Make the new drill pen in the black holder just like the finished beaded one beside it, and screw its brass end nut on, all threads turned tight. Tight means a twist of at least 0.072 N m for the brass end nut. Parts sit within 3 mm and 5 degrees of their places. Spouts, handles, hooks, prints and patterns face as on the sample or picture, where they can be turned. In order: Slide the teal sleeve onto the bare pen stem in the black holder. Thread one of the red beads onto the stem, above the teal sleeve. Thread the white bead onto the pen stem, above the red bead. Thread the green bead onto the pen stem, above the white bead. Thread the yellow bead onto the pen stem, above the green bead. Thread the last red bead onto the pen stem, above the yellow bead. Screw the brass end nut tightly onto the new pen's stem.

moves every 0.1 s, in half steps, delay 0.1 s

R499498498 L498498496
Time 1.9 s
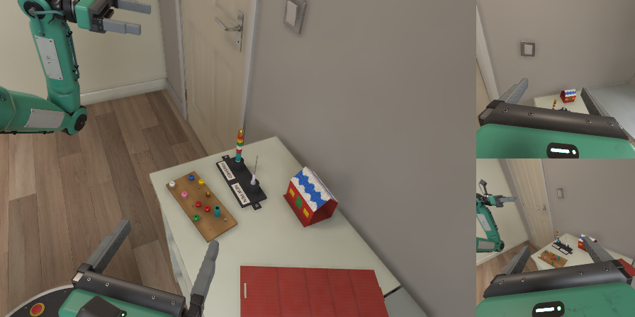C545 R488589297524516596597495476110e462668217 L456574424599513503503498400110e380656434

B498496500
B494487500
L497496495 B487474500
R495498487 B481462500
B477453500
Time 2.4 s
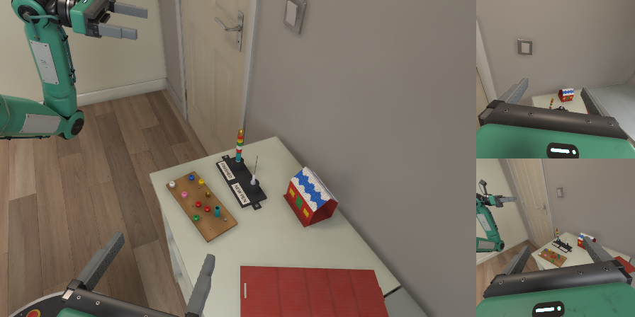C545 R487589290524517596597495476110e460668211 L454575417599513502503498400110e379656429

B475448500
B474447500
B475448500
B478454500
B482462500
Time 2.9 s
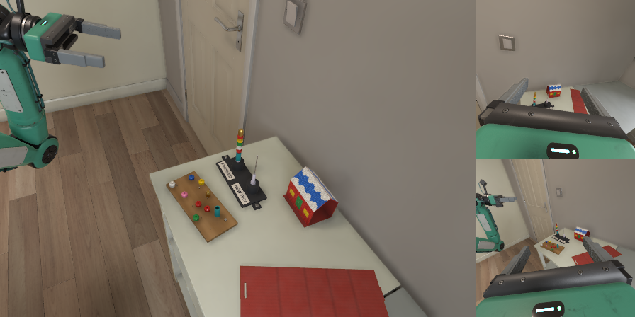C545 R479589256524516596597495476110e452668176 L447574383599513503503498400110e371656393

B487473500
B493486500
hold
hold
hold
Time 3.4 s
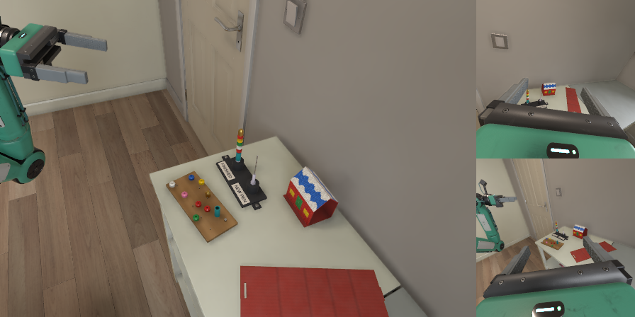C545 R477589248524516596597495476110e451668168 L445574375599513503503498400110e369656385

hold
hold
hold
hold
L499500498500500500460
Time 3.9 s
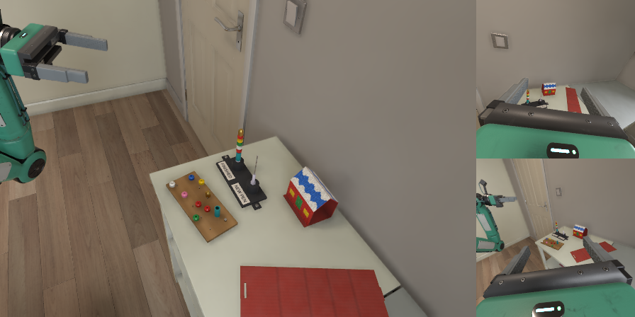C545 R477589248524516596597495476110e451668168 L445574376599513503503498400110e369656386

L504508500499498503460
L512520501498498505460
L526542502498496510460
L539564505499492516466
L545582504498490522500
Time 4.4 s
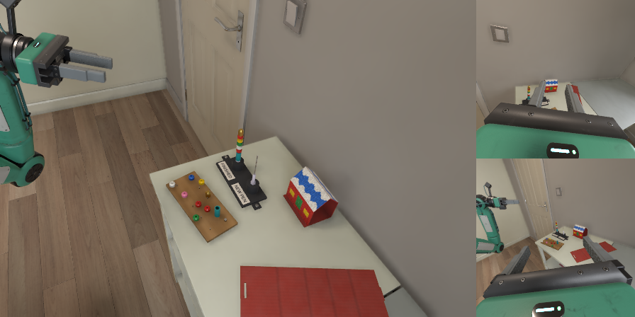C545 R477589248524516596597495476110e451668168 L449582376598519505506497400030e368658384

L547592500497488524500
L547600495495488525500
L544600493495488525500
L537600489495488525500
L534602482496488527500
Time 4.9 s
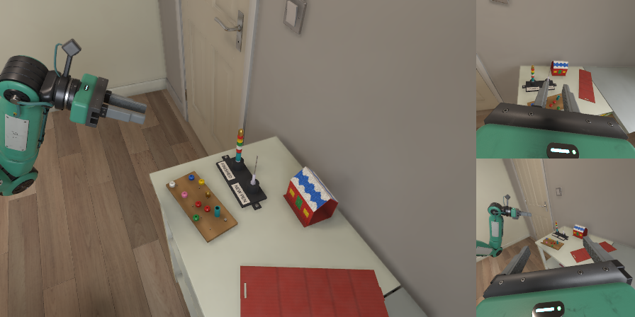C545 R477589248524517596597495476110e451668168 L462608376590541514517496402028e363662380

L529600478496488527500e510516484
L526602473496488527500
L522598468497488524500
L516594467497488524500
L510582468498490522500
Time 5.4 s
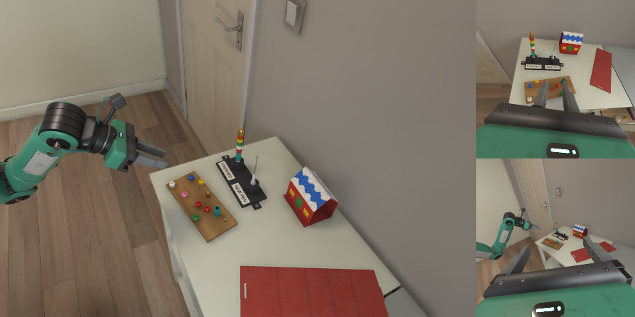C545 R477589248524517596597495476110e451668168 L470636369576562522529498404028e364666375

L506564472498492517500
L501542481497494511500
L501524488498498505500
L499510494499500503500
hold
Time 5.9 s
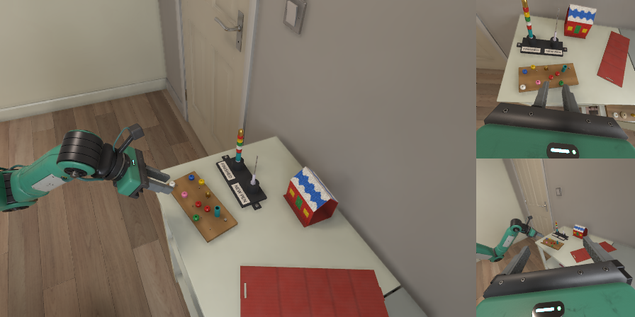C545 R477589248524516596597495476110e451668168 L471649364567570525534500406028e366669371

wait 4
L496496497
hold
hold
hold
L509506500
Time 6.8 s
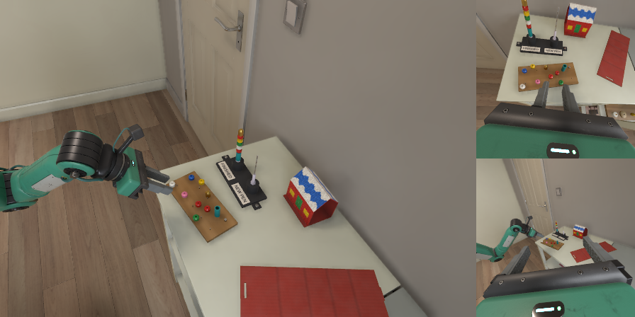C545 R477589248524516596597495476110e451668168 L471649364567570524535500406028e366669371

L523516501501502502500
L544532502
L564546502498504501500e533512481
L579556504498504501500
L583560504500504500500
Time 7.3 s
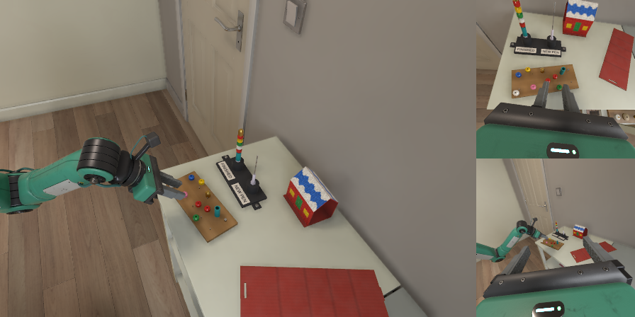C545 R477589248524516596597495476110e451668168 L483658365566572523533500405028e373671368

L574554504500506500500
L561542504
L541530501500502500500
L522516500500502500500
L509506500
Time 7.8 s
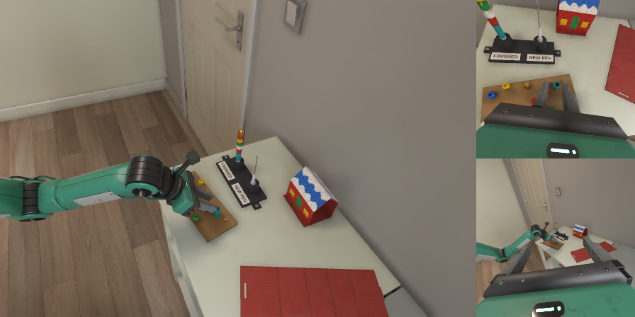C545 R477589248524516596597495476110e451668168 L499669366566572521530500405028e381672365

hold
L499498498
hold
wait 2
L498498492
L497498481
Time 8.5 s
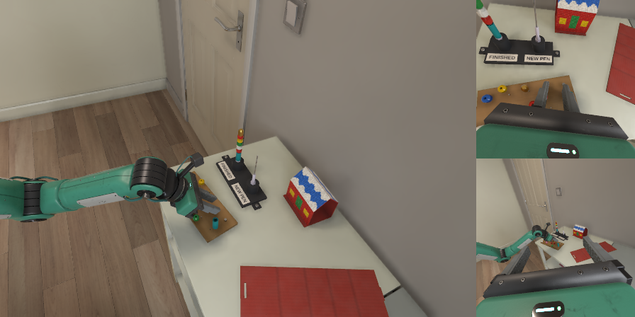C545 R477589248524516596597495476110e451668168 L500671365566572520529500404028e381672365

L496498466500502500500
L496498457e506500499
L496498466e505492509
L497498481e504490512
L497498490
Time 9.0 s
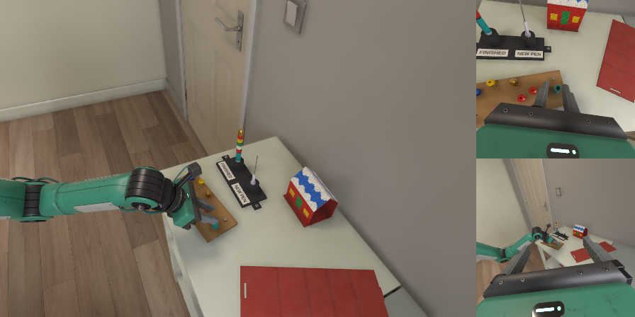C545 R477589248524516596597495476110e451668168 L500670357566572520528500404028e382672364

L497498495
hold
hold
L504508500499502503500
L510516502e506494508
L512522501500500500500e502492512
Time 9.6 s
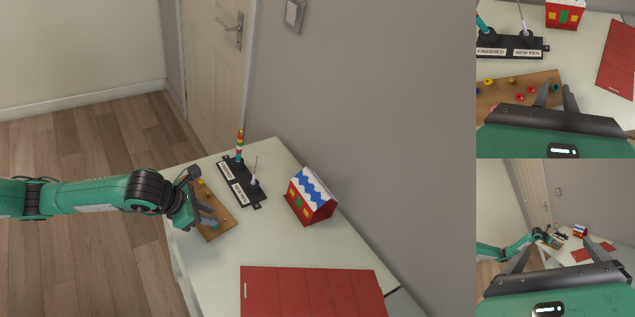C545 R477589248524516596597495476110e451668168 L500672357566573519527500404028e383671366

L508524503e499492512
L504520500e498494510
L500514500e498494510
L499508498e498496505
hold
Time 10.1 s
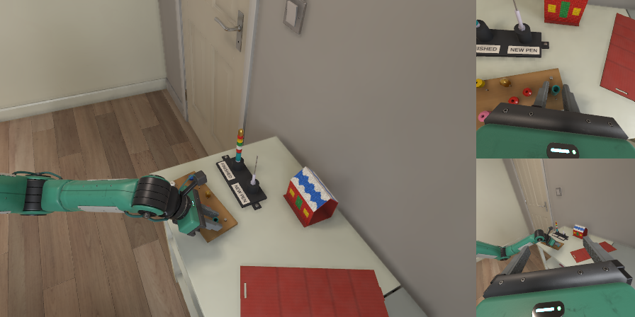C545 R477589248524516596597495476110e451668168 L502677357566573519528500404028e382669368

hold
L497498499500500500472
hold
hold
hold
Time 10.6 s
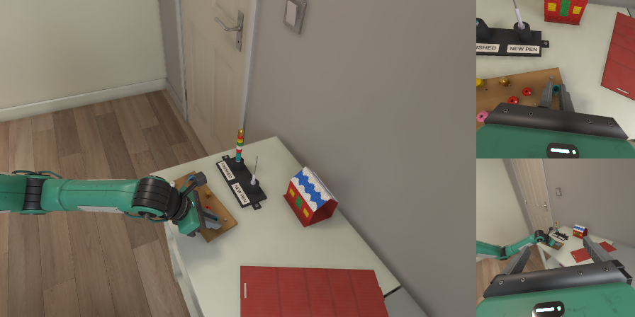C545 R477589248524516596597495476110e451668168 L502678357566573519528500404014e382669368

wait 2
L500486500
L500470500
L502446504
L507426512
L517414532500496500500
